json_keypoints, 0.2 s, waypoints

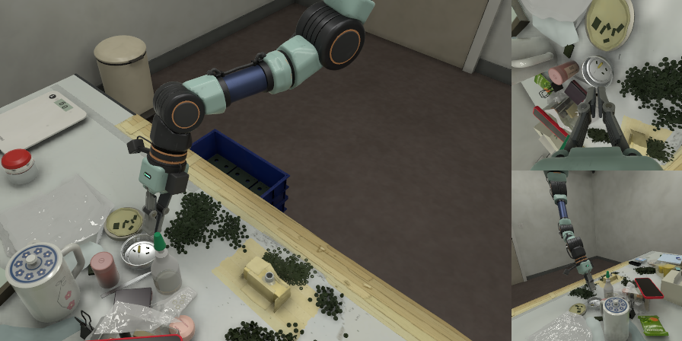R 92 -550 77, 23 -39 -89, -33 83 -44, 3. Base. Camera 647 -597 739, -65 30 -70, 41 91 1
{"arm": {"points": [64.8, -503.0, 184.7, 95.6, -559.1, 82.5, 88.0, -540.0, 72.4]}, "base": [0.0, 0.0, 0.000]}

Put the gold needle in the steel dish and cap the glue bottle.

{"arm": {"points": [64.6, -522.3, 173.2, 94.1, -578.9, 71.1, 88.4, -561.4, 61.8]}, "base": [0.1, 0.1, 0.000]}
